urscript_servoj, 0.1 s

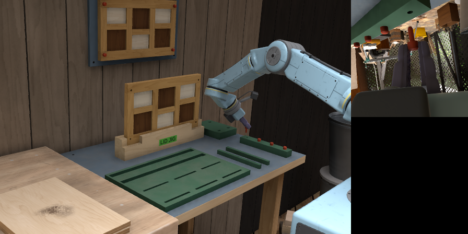R joints 18 69 10 57 -80 93 -78, 655 -274 60, -33 -59 -73, 86 -50 1, 11. Torso joints 586. Base. Camera -202 987 511, 67 -68 -28, -70 -71 5
servoj([0.3145, 1.1979, 0.1807, 0.9944, -1.3963, 1.6279, -1.3612])
rq_move(217)
set_torso([0.586])
set_base([0.000, 0.000, 0.0000])

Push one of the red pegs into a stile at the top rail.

servoj([0.3230, 1.1294, 0.2658, 1.0477, -1.3598, 1.6233, -1.2542])
rq_move(255)
set_base([0.000, 0.000, -0.0001])
